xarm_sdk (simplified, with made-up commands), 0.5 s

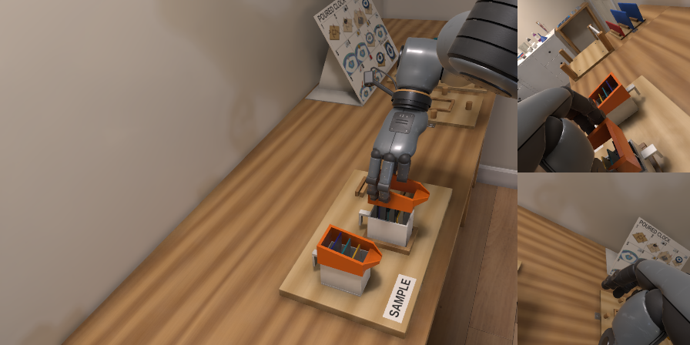R 530 -86 1090, 0 0 -100, 100 0 0, 96, tips 17 -13 122, 29 106 124, 6 107 125, -18 107 121. L 518 255 940, 0 2 -100, 39 -92 -2, 52, tips 17 -13 124, 27 -81 125, 6 -81 124, -14 -43 56. Camera 102 802 1436, 69 -46 -56, -61 -79 -11
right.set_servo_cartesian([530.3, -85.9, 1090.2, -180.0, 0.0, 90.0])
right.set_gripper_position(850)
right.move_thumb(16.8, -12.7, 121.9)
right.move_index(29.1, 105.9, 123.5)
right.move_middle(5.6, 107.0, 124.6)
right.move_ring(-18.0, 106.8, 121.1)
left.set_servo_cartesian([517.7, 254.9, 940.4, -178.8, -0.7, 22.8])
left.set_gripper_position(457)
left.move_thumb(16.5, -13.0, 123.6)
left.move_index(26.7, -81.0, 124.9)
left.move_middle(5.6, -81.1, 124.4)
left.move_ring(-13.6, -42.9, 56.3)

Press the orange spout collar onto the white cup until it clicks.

right.set_servo_cartesian([530.7, -86.1, 1090.0, -179.9, 0.0, 90.0])
left.set_servo_cartesian([517.2, 256.8, 928.7, -175.9, -1.2, 23.3])
left.set_gripper_position(328)
left.move_thumb(22.4, -58.1, 108.5)
left.move_index(24.7, -56.1, 119.9)
left.move_middle(5.6, -57.9, 117.4)
left.move_ring(-13.5, -43.0, 56.3)
